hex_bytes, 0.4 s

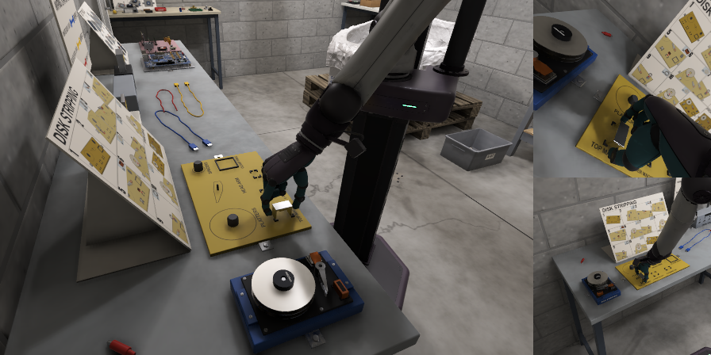R 40 421 509, 0 100 0, -93 0 -37, 30, tips 15 16 124, 15 78 125, 6 44 68, -10 40 59, -22 40 54. Base. Camera 451, 1 56 83, 100 -2 0

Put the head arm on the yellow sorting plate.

81180371B800800800B3980B8118008037F38008007FE84280180182D80A7FD82D800800800
